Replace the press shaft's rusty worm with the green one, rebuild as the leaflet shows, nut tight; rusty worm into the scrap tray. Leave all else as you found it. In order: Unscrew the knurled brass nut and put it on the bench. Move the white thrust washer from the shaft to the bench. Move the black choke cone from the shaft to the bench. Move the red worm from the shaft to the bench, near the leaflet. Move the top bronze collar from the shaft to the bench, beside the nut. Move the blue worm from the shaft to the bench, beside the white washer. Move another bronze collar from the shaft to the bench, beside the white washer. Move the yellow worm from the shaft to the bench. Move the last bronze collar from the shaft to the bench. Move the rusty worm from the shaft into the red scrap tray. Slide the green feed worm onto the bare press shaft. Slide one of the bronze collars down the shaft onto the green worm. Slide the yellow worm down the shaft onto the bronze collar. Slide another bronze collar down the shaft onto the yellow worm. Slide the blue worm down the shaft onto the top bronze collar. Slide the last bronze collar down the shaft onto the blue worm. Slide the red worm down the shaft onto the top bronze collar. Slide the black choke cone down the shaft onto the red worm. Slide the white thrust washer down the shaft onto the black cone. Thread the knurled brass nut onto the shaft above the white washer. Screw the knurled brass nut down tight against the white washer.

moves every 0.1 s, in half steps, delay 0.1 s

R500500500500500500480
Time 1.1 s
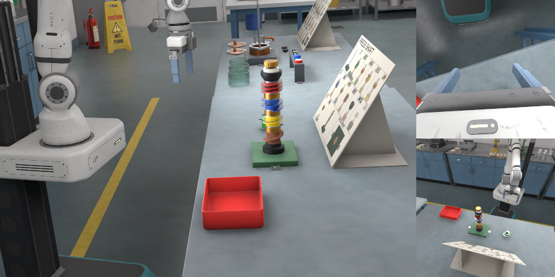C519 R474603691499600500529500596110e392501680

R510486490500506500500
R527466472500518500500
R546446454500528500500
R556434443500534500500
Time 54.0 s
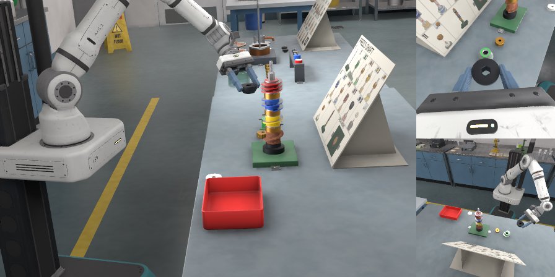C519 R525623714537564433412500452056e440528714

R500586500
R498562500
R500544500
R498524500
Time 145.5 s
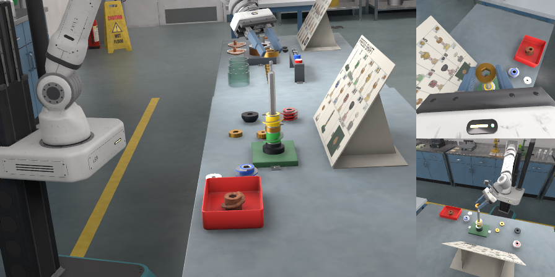C519 R536576632537564433413500451041e425511676

hold
hold
R498516500
R498534500
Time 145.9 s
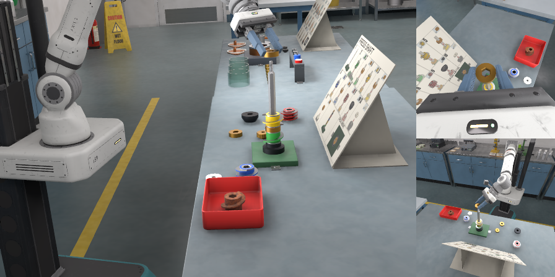C519 R536576632537564433413500451041e425511676

R500550500
R500558500
R500568500
R498576500
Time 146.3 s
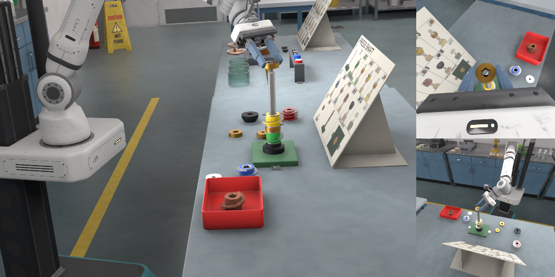C519 R536585632538564433413500451041e428512676

R498592500
R500600500
R500590498
R498570500
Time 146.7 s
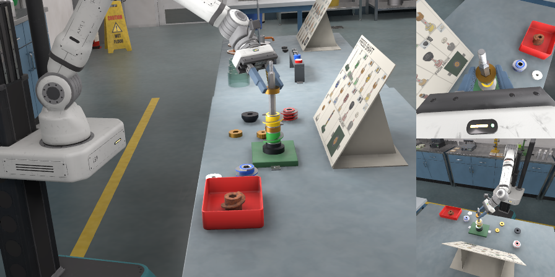C519 R536600632538564433413500451041e435516675

R498548500
R500534500
R498518500
hold
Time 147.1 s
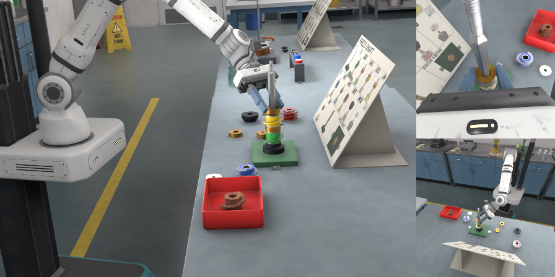C519 R536615632538564433413500451041e440520675

hold
R500500500500500500500
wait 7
R500500500500500500533
hold
hold
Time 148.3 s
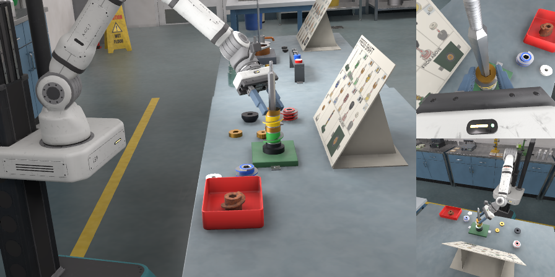C519 R536615632538564433413500451041e440520675

hold
hold
hold
hold
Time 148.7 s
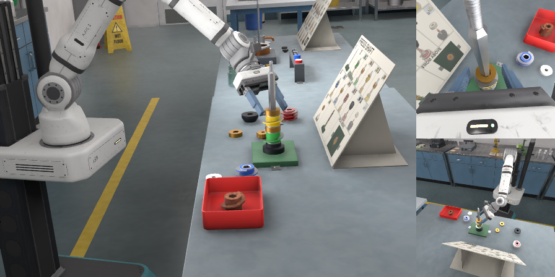C519 R536615632538564433413500451070e440520675

hold
hold
R490492519502500502500
R474482544
R449478549
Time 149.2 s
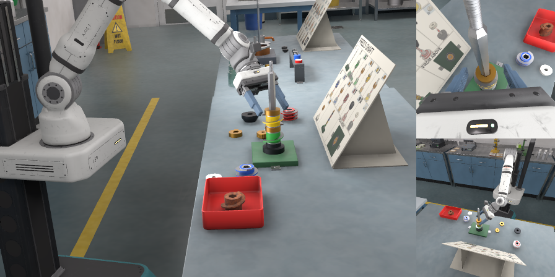C519 R536615633538564433413500451074e440519675

R427482532
R416494489
R415508446
R425522415
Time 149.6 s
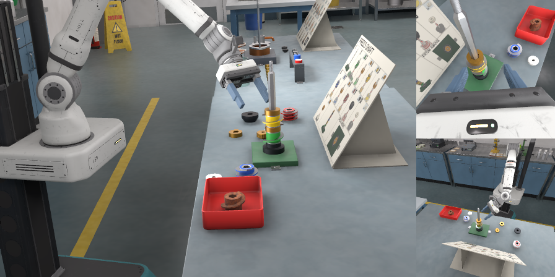C519 R523611639538564433413500451074e429513678

R437528403
R458534398
R484538393
R510544392500502500500
